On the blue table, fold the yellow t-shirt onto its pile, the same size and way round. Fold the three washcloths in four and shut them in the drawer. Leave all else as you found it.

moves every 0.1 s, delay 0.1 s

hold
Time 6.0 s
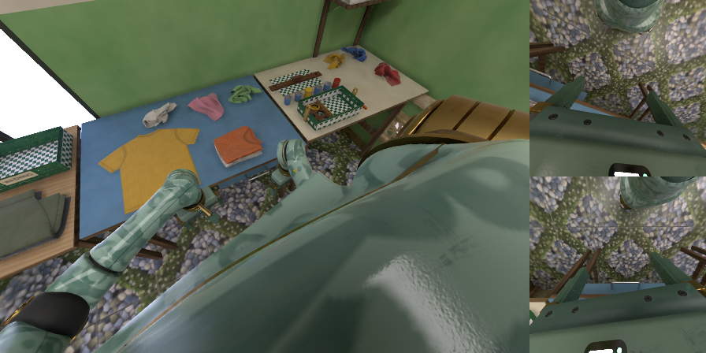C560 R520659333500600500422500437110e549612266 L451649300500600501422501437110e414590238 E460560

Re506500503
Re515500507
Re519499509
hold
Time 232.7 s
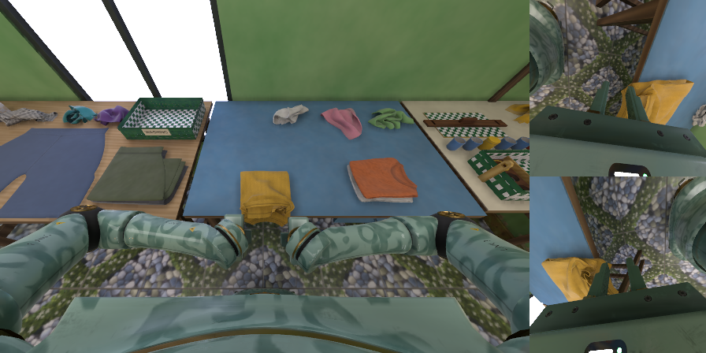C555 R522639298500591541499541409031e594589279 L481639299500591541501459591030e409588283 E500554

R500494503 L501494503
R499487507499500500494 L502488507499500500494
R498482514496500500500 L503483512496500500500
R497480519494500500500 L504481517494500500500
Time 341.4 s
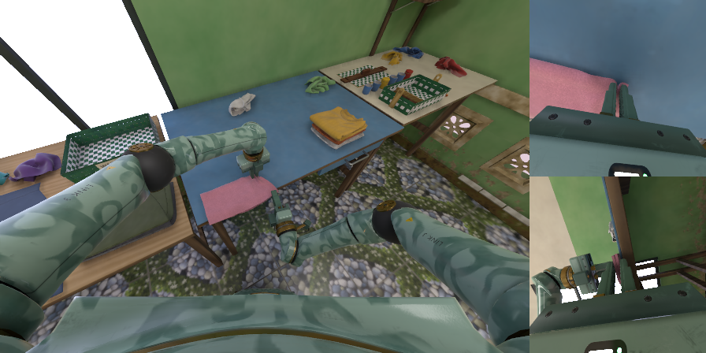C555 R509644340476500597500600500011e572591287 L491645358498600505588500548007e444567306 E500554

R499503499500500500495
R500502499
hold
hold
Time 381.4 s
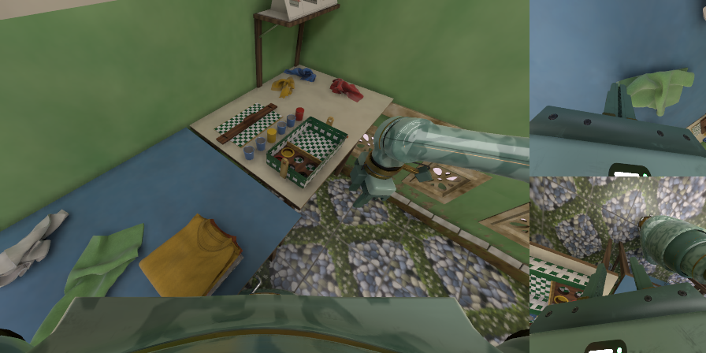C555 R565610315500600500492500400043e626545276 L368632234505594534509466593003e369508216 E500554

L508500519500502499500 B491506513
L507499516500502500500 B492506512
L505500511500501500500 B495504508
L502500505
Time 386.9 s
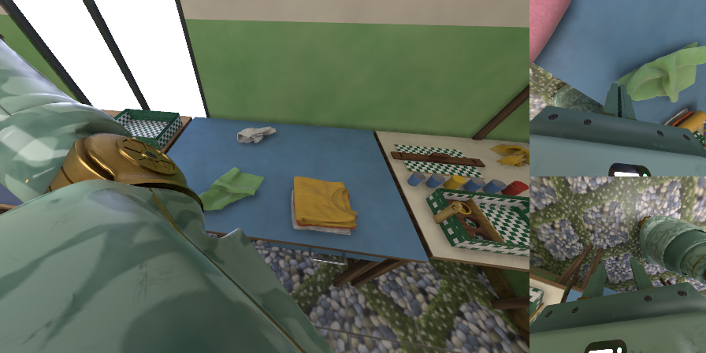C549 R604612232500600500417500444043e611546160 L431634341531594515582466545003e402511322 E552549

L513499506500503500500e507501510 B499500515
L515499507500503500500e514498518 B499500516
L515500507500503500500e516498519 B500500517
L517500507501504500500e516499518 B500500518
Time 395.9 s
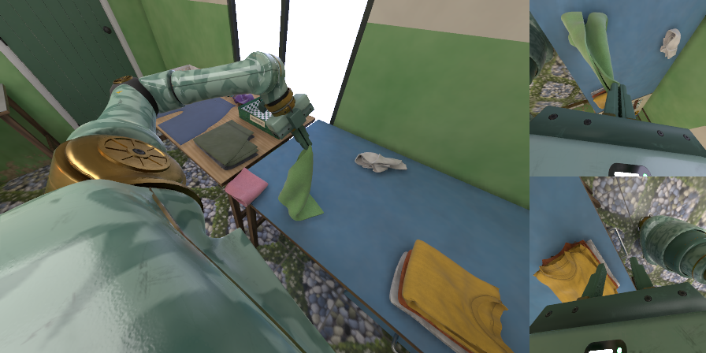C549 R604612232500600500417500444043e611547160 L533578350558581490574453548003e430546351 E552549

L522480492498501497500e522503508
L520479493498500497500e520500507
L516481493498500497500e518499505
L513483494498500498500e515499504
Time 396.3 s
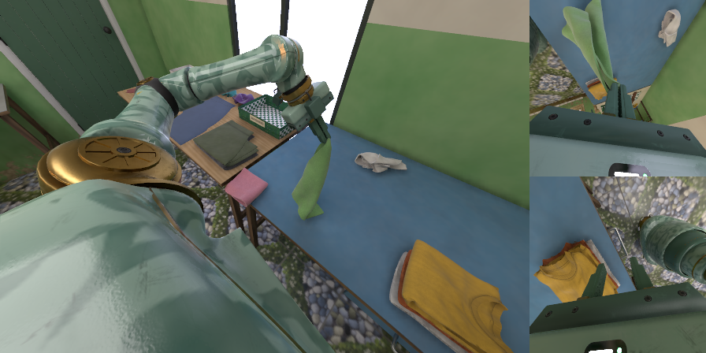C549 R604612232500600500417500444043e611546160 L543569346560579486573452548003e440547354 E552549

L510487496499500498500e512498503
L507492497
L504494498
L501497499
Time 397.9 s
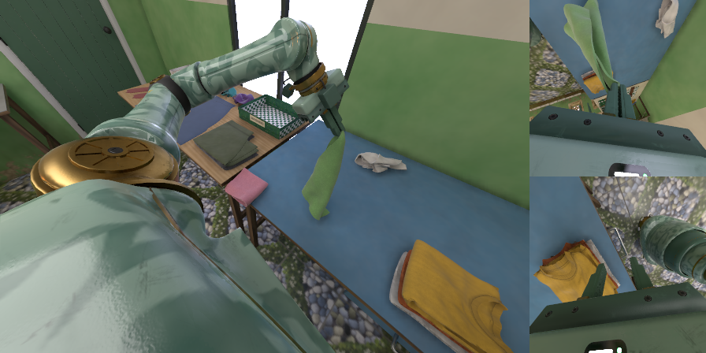C549 R604612232500600500417500444043e611547160 L548563344562577485573451549003e446547356 E552549

hold
hold
hold
hold
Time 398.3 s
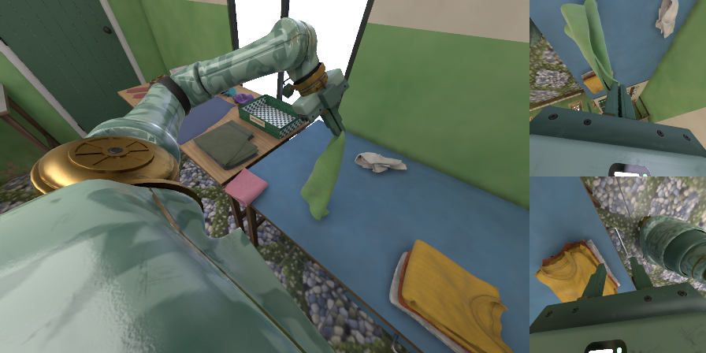C549 R604612232500600500417500444043e611547160 L548563344562577485573451549003e446547356 E552549

hold
hold
hold
hold
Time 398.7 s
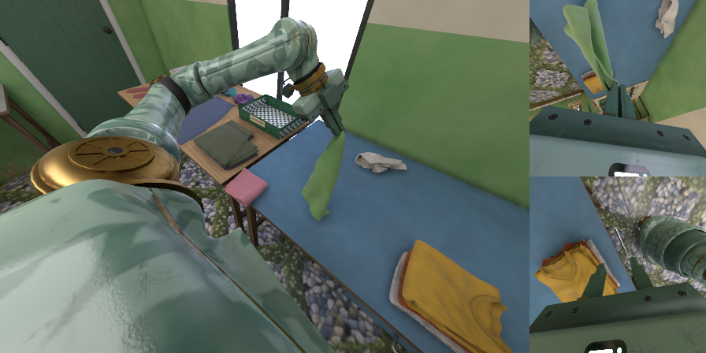C549 R604612232500600500417500444043e611547160 L548563344562577485573451549003e446547356 E552549

hold
hold
hold
hold
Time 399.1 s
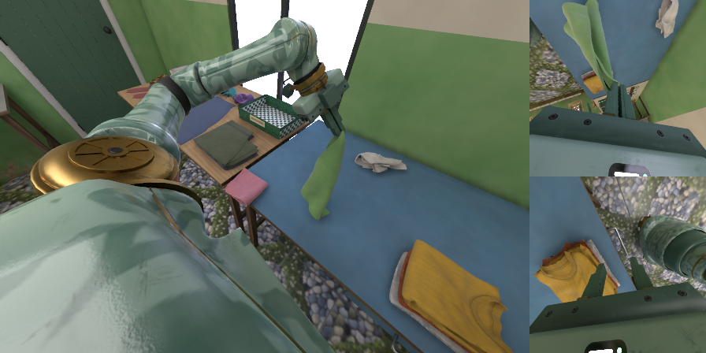C549 R604612232500600500417500444043e611547160 L548563344562577485573451549003e446547356 E552549

hold
hold
hold
hold
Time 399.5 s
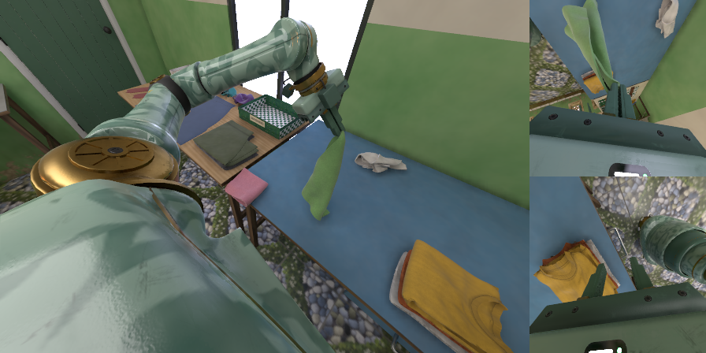C549 R604612232500600500417500444043e611547160 L548563344562577485573451549003e446547356 E552549

hold
hold
hold
hold
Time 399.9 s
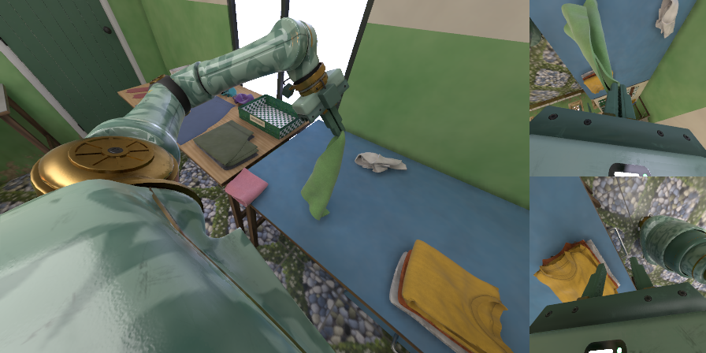C549 R604612232500600500417500444043e611547160 L548563344562577485573451549003e446547356 E552549

hold
hold
hold
hold
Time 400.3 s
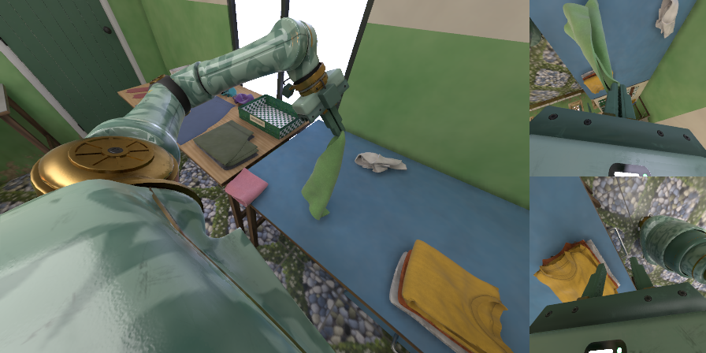C549 R604612232500600500417500444043e611547160 L548563344562577485573451549003e446547356 E552549

hold
hold
hold
hold
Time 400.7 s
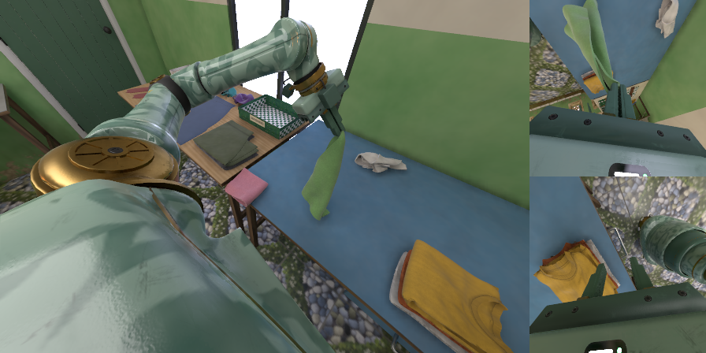C549 R604612232500600500417500444043e611547160 L548563344562577485573451549003e446547356 E552549

hold
hold
L500493502503502500500
L501486505506504500500
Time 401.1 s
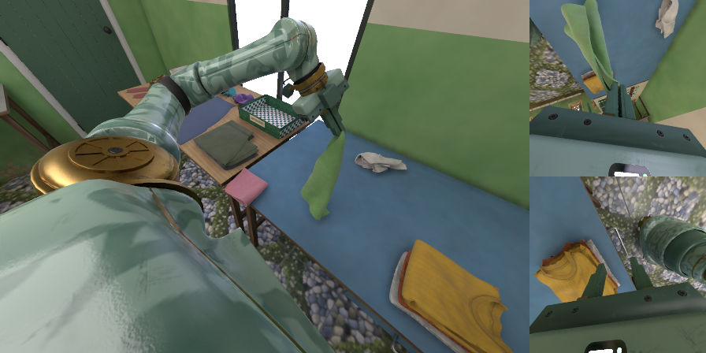C549 R604612232500600500417500444043e611547160 L548563344562577485573451548003e446547356 E552549

L502480509510506500500
L502475511514509501500
L502475513515510501500
L502479514515510501500
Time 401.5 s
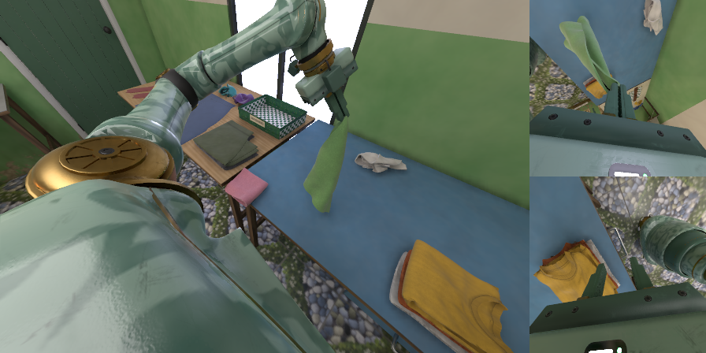C549 R604612232500600500417500444043e611547160 L548554349560580491578445531003e450544357 E552549

L502486515515510501500
L502493515515510502500
L502496516515510503500
L502498517515511503500
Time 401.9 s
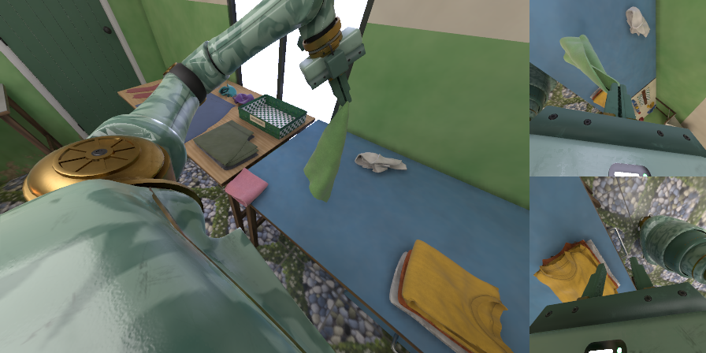C549 R604612232500600500417500444043e611547160 L550549356557582500582443506002e456541358 E552549

L502498518515511503500
L502498518514511503500
L502498518514511504500
L502499519514511504500
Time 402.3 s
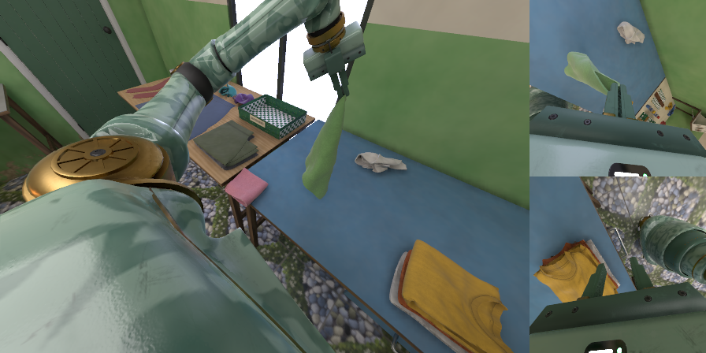C549 R604612232500600500417500444043e611547160 L551548364553584509584449480002e460541358 E552549

L502499520514511504500
L501499521514511504500
L501499521514511505500
L501499522513511506500
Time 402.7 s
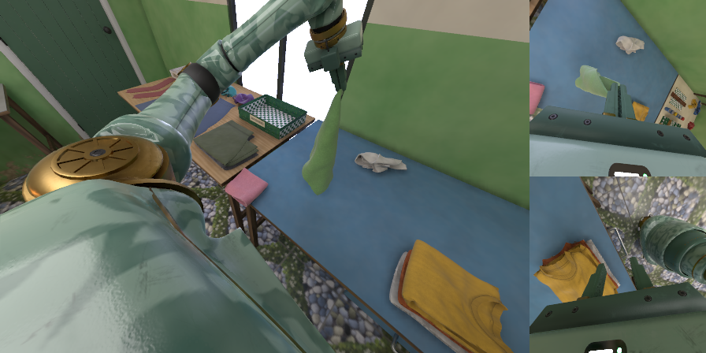C549 R604612232500600500417500444043e611547160 L552548373550585518581461456002e463541358 E552549

L502499523513511506500
L502499524513511506500
L501499525513511506500
L501499525513511506500
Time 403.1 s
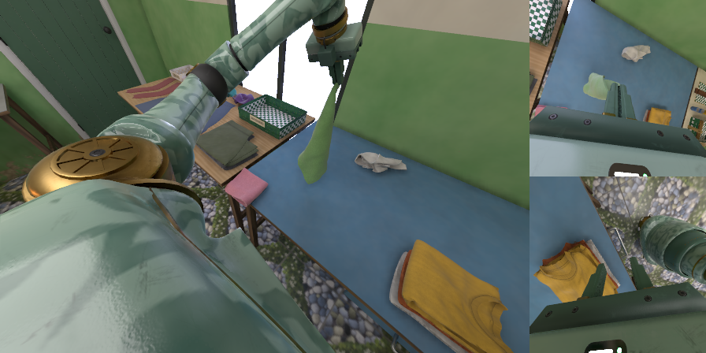C549 R604612232500600500417500444043e611547160 L553548383546585526575479437002e468542358 E552549

L501499526513511507500
L502499526513511507500
L502499527513511507500
L501500526512511507500
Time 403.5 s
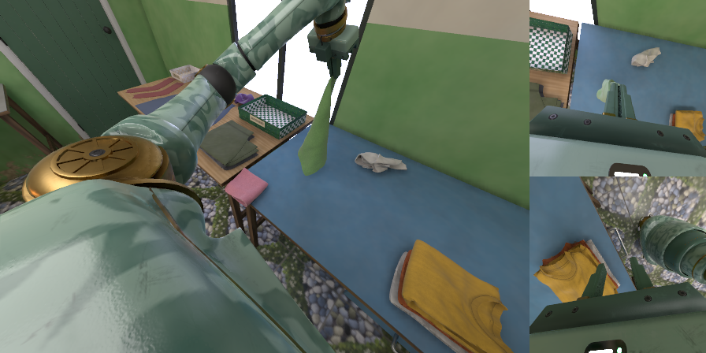C549 R604612232500600500417500444043e611547160 L554548395542584534564500423002e473542357 E552549

L500499521509508506500
L500499513506505504500
L500499506
hold
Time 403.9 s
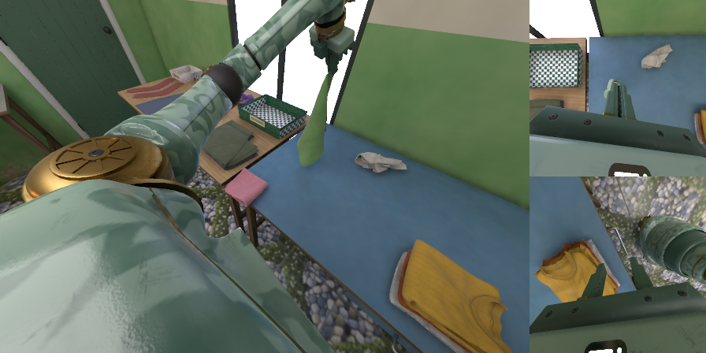C549 R604612232500600500417500444043e611547160 L554548403539583540555514417002e476542357 E552549

hold
hold
L500499499
hold
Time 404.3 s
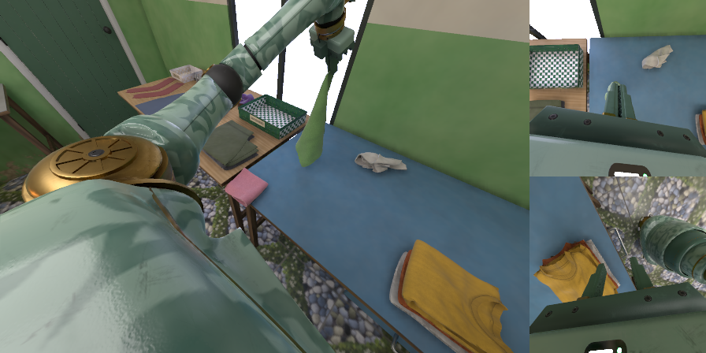C549 R604612232500600500417500444043e611547160 L554548403539583540555514417002e477542357 E552549

hold
hold
hold
hold
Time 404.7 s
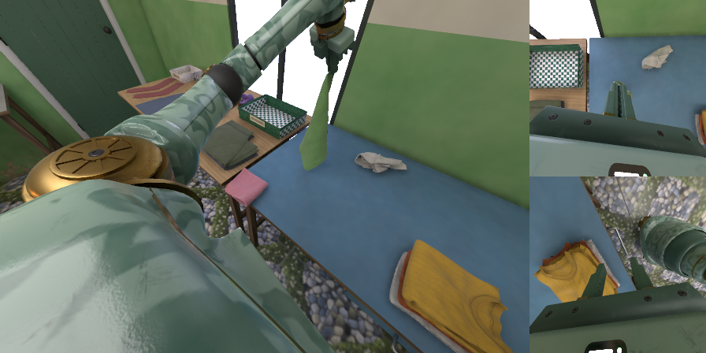C549 R604612232500600500417500444043e611547160 L554548403539583540555514417002e477542357 E552549

L499499500499497499500
L500500500497494497500
L500502499495490496500
L500504498494486495500
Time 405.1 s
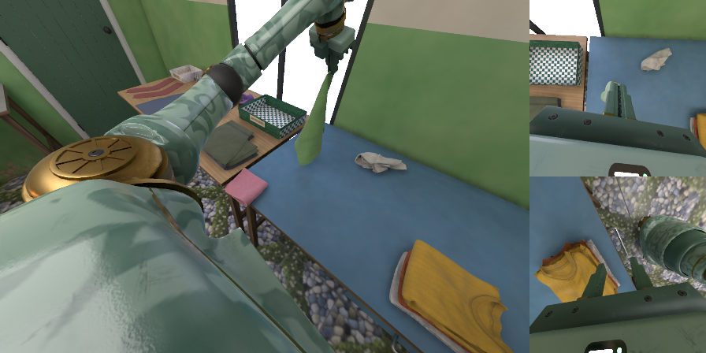C549 R604612232500600500417500444043e611547160 L554548403539583539560509421002e477542357 E552549

L499506498494485494500
L499508498494484494500
L499511498493484495500
L500515496493485496500
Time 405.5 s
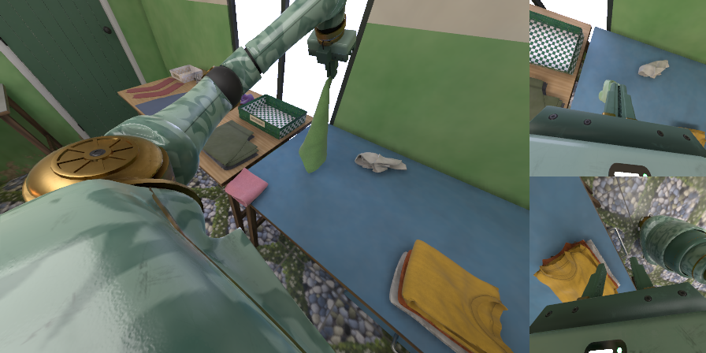C549 R604612232500600500417500444043e611547160 L554551402537584540577496437002e476543357 E552549

L500523492495487498500
L499530489497490501500
L499533484498494504500
L499533480499498505500
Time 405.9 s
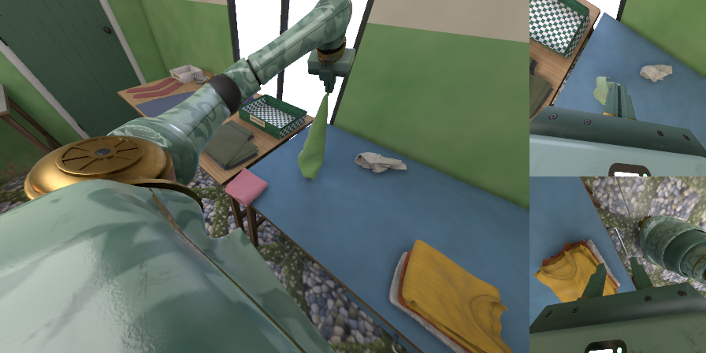C549 R604612232500600500417500444043e611547160 L554562399531586541587491451002e475547357 E552549

L500532477499499505500
L500531475499499505500
L500531474500499505500
L500531474500499505500
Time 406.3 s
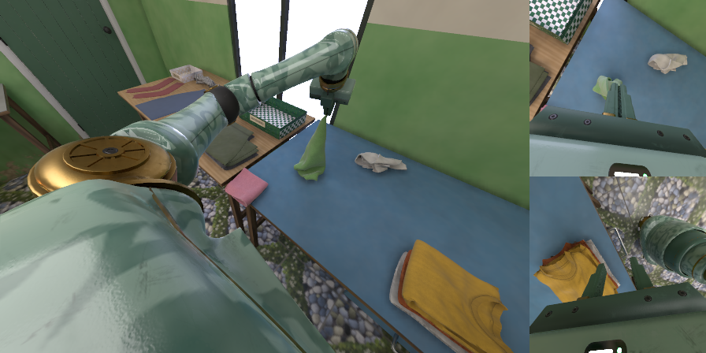C549 R604612232500600500417500444043e611547160 L554577388524588541588498453002e474552356 E552549

L500529474499500505500
L500528473499501505500
L500528472499503505500
L500527471500505506500
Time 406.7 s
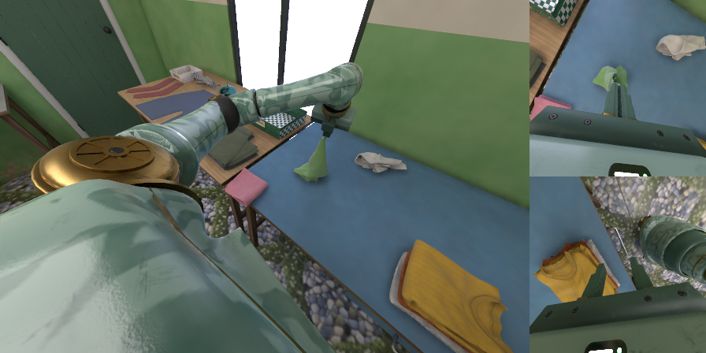C549 R604612232500600500417500444043e611547160 L554590377518590540588504452002e474558355 E552549

L500527470500507507500
L500526469500509507500
L500525469500510507500
L500524469500511508500
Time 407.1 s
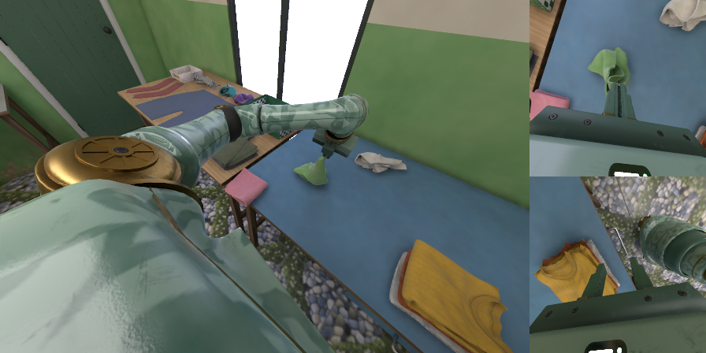C549 R604612232500600500417500444043e611547160 L555602363514591539581512442002e476563353 E552549

L500524468500511508500
L500523467500511507500
L500522466500511507500
L500521467501510507500
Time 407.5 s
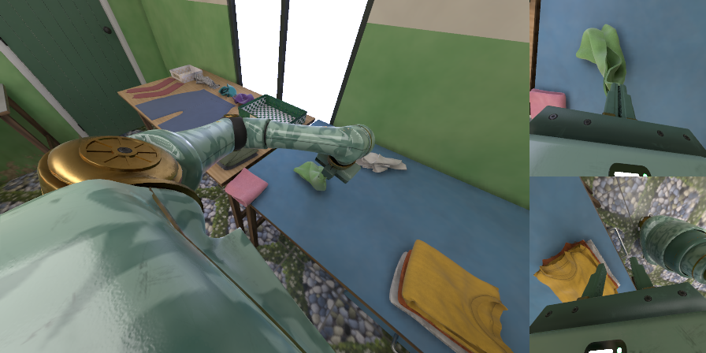C549 R604612232500600500417500444043e611547160 L555613349510592537568521430002e479567350 E552549

L500521467501510507500
L500521466500511507500
L500520465500511507500
L500518465501511507500
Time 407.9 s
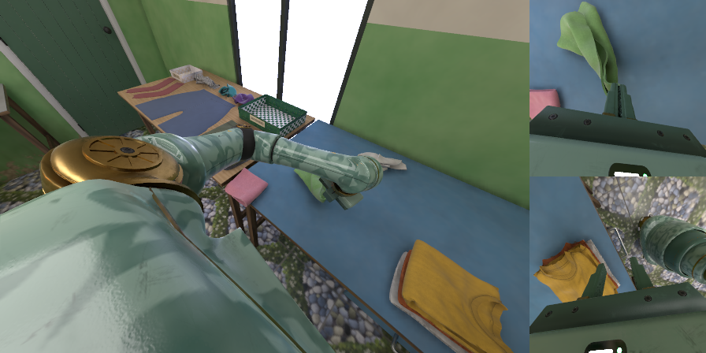C549 R604612232500600500417500444043e611547160 L555622335506593537554528421002e485572346 E552549

L500517464500511507500
L500516464500511506500
L500514463500511505500
L500513463500511505500
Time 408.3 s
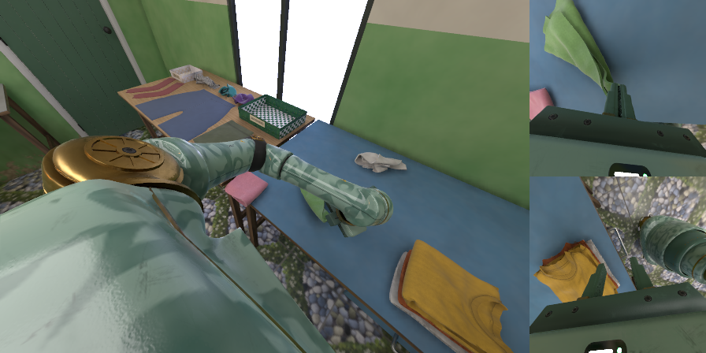C549 R604612232500600500417500444043e611547161 L555630319503593537537534413002e493577340 E552549

L501511462500511504500e516512481
L501510461500511504500
L500509461500511504500
L500507463500510504500
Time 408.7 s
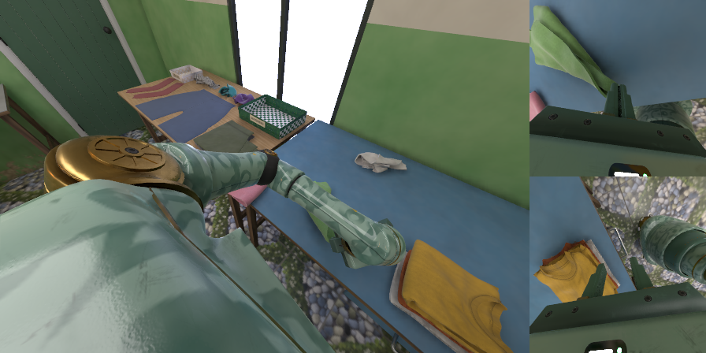C549 R604612232500600500417500444043e611547161 L555635302503593537520536409002e500582332 E552549

L500505472500508503500
L500503483500505502500
L499501492
hold
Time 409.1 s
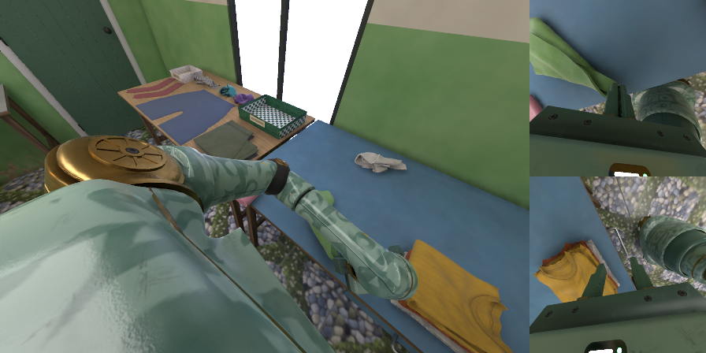C549 R604612232500600500417500444043e611547161 L555637291503593537509537407002e506584326 E552549

hold
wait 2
L500507498505501502500
L500515496511502503500
L500517494514501503500
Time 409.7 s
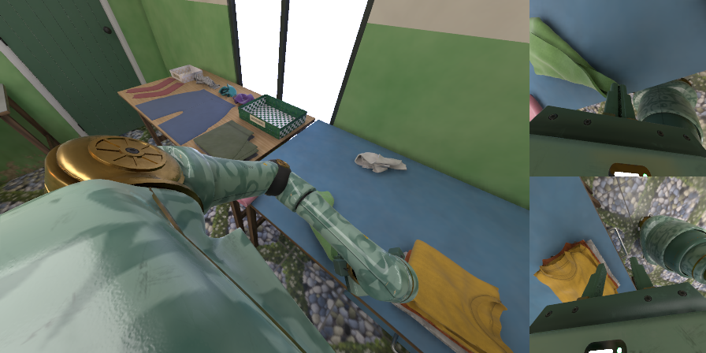C549 R604612232500600500417500444043e611547160 L555638291502592540509539408002e507584324 E552549

L500514494514500502500
L500509496510500501500e516497483
L500505497507500500515e513493490
L500501497504500500514e510493494
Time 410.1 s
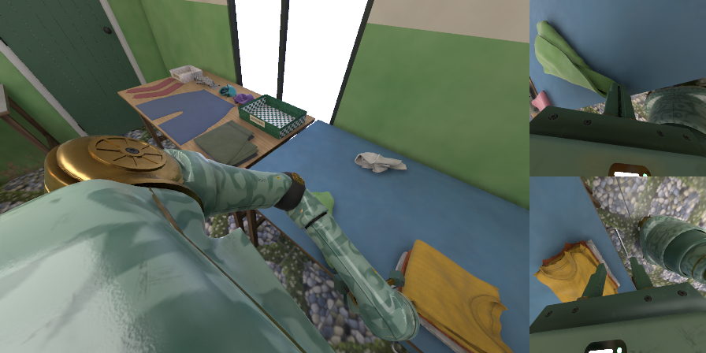C549 R604612232500600500417500444043e611547161 L555645289499583556506556418002e514584315 E552549

L499499495500500500507e507494497
L500499492498500500500e504496499
L500500487496500500500
L500497485495500500500
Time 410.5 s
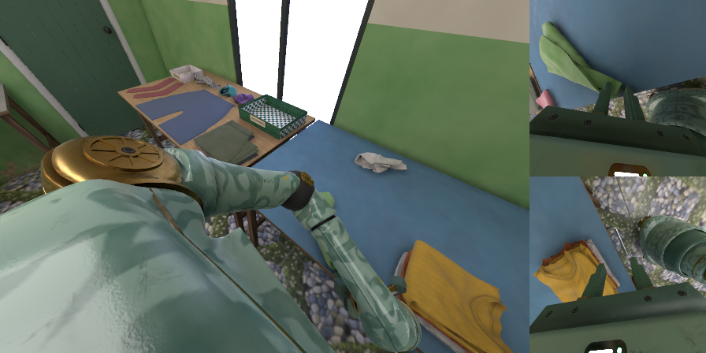C549 R604612232500600500417500444043e611547160 L556645287499581559506559419023e518582313 E552549

L500494483493500499500
L500486486490499499500
L500480491489498499500
L500486496493498499500
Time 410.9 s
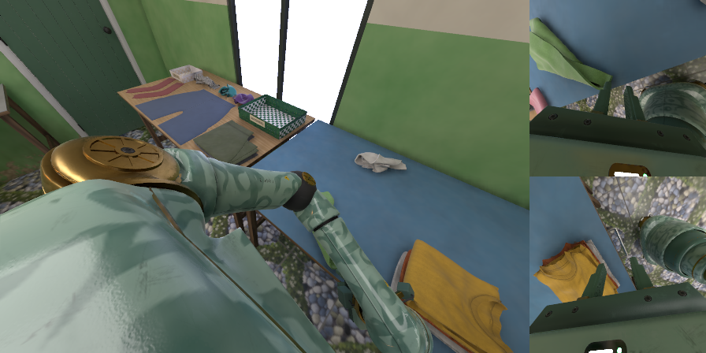C549 R604612232500600500417500444043e611547161 L555642280500587550507550414024e518581314 E552549

hold
L500499500
hold
L500498501
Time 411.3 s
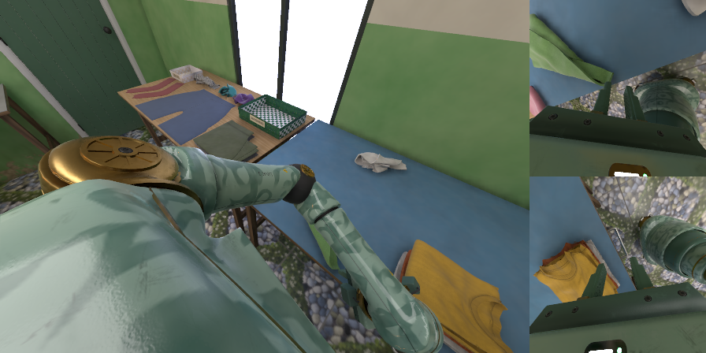C549 R604612232500600500417500444043e611547161 L555638279500590545509544411024e518579316 E552549

R499500500500499500500 L499494505498497498500
R499500500500497500500 L498488509496494496500
R498499502500495500500 L498480515494491494500
R496499503500494500500 L498476520493488493500
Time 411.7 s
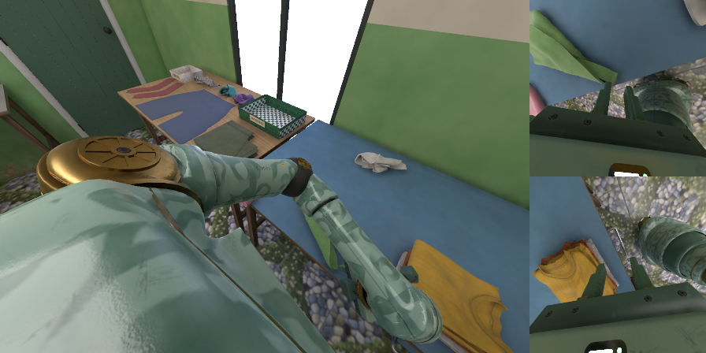C549 R604612232500600500419500441043e611547161 L555634282501591541516540410024e517577320 E552549

R495500504500494500500 L498478523492485493500e480491528
R494500505500493500500 L498484525492484493500
R493500507500492500500 L498489527493485494500
R490501510500491500500 L498493528494485495500
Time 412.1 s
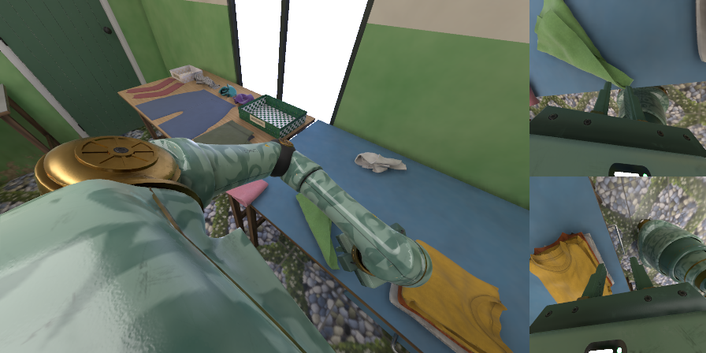C549 R602612234500600500425500433043e611547163 L555626293503595530540526412024e509573332 E552549

R487501513500490500500 L498495530494484495500
R484501516501490500500 L499496532495483495500
R481501519501490500500 L499497533495483495500
R479501522500489500500 L499497534494483496500
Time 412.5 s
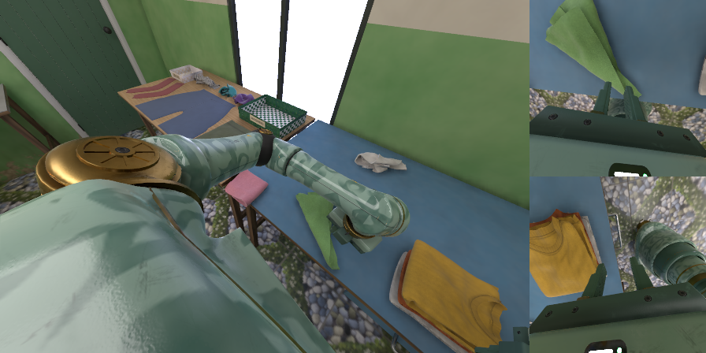C549 R596613241500600500436500423043e613549169 L554624306504597522562515423024e498572341 E552549

R478502524500488500500 L500497535495484497500
R477502525500488500500 L500498534495484497500
R476502526500488500500 L501498533495483497500e482501507
R475503527500488500500 L501498532496483497500
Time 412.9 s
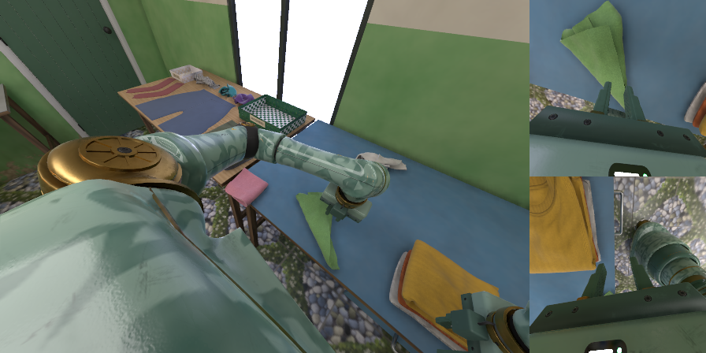C549 R586614252500600500451500413043e614551183 L554623322505599515580505440024e488571346 E552549

R475505528501487501500 L502500531496483498500
R475506529501487501500 L502501530496482498500
R475509532501487500500 L502502528496482498500
R474513534501486500500 L503503527496483498500
